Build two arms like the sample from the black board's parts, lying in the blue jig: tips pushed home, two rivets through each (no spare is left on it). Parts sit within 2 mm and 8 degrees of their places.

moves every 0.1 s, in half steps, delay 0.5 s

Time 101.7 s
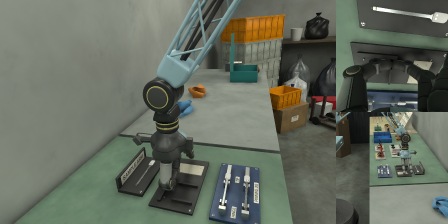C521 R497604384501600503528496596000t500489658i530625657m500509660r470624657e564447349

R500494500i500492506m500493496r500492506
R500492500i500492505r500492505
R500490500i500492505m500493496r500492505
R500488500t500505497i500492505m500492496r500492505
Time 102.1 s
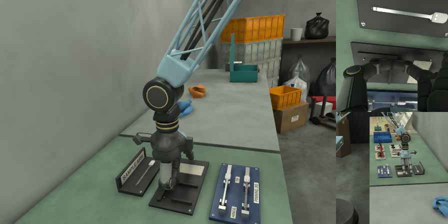C521 R497603384501600503528496596000t500489657i530619662m500508659r470619662e564447349

R500484500i500492505r500492505
R500486500i500492504r500492505
Rr500494503
Ri500496502m500492495r500497501
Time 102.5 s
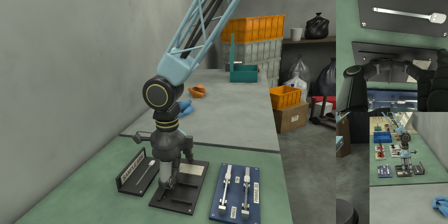C521 R497602384501600503528496596000t500489658i530608670m500508659r470608669e565446348

Ri500496502m500491495
Rr500498501
R502492500t500507496m500488493r500497501
R502478500t500508495i500499500e514488504
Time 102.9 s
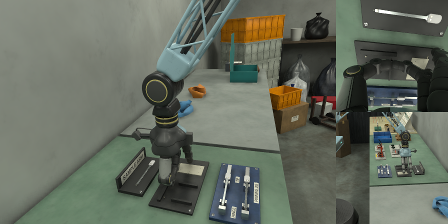C521 R497600384501600503528496596000t500489657i530598675m500508660r470599675e566444348

R516468500m500487492
R544470499498500500500
R577480497
R599490495
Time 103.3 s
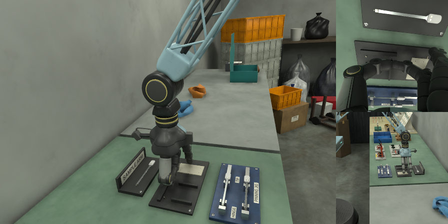C521 R497599384501600503528496596000t500489657i530595676m500508659r470596676e566444348

R609496494496500500500
R611498495
R603500496
R589502494498502500500
